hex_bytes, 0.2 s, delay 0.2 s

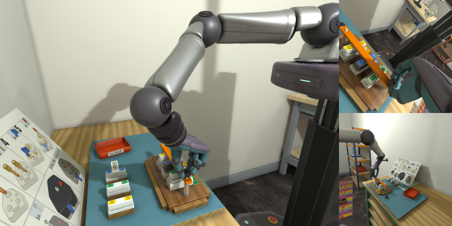R 42 307 413, 0 100 0, 77 0 64, 18, tips 15 31 124, 24 64 125, 6 63 125, -10 43 56, -22 42 51. Camera 1180, 0 33 95, 100 1 0

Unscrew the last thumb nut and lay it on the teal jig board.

8008007F4800800800F8A800800800800800800800800800800800800800800800
